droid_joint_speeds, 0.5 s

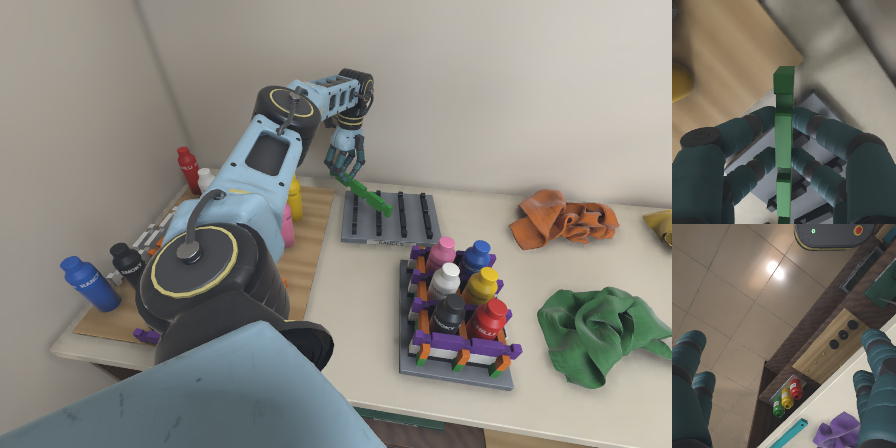R joints -8 126 23 119 -52 83 127, 379 -284 1163, 0 0 -100, 0 100 0, 112, tips 19 -66 131, 19 66 131, -19 66 131, -19 -66 131. L joints 97 64 -121 33 -70 86 -23, 422 657 976, -12 -2 -99, 97 19 -12, 5, tips 19 10 129, 19 -11 130, -19 -10 130, -19 11 130. Torso joints 749. Base. Head 62 45. Camera 91 73 1452, 33 63 -70, 88 -47 0

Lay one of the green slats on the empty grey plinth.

[0.00, 0.00, 0.00, 0.00, 0.00, 0.00, 0.00, 0.00, 0.000, 0.000, 0.000, 0.000, 0.000, 0.000, 0.000, 0.000, 0.000, 0.000, 0.000, 0.000, 0.05, 0.02, 0.03, 0.14, 0.01, -0.06, 0.70, 1.00, 0.000, 0.000, 0.000, 0.000, 0.000, 0.000, 0.000, 0.000, 0.000, 0.000, 0.000, 0.000, 0.000, 0.000, 0.000, 0.000, 0.00, 0.00]
